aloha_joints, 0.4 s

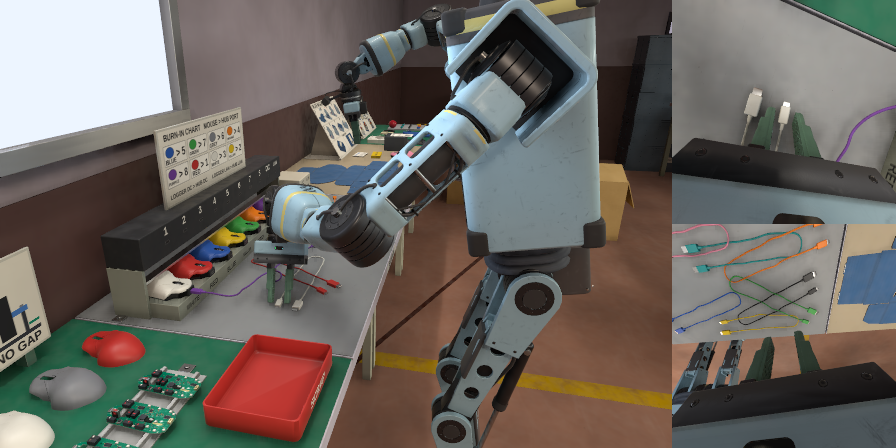R joints -36 122 25 99 -68 71 -166, 404 -444 242, -15 -2 -99, 16 -99 0, 30. L joints 52 22 -63 82 32 -108 145, 438 215 15, -5 41 -91, 99 12 0, 26. Torso joints 506. Base. Camera 83 1078 526, 24 -91 -35, -97 -25 -1
[0.908, 0.380, -1.102, 1.432, 0.562, -1.888, 2.539, 0.23, -0.624, 2.138, 0.439, 1.731, -1.179, 1.242, -2.904, 0.27, 0.506, 0.000, 0.000, 0.000]

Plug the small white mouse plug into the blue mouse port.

[0.908, 0.380, -1.102, 1.432, 0.562, -1.886, 2.539, 0.00, -0.624, 2.138, 0.439, 1.731, -1.179, 1.242, -2.903, 0.27, 0.506, 0.000, 0.000, 0.000]
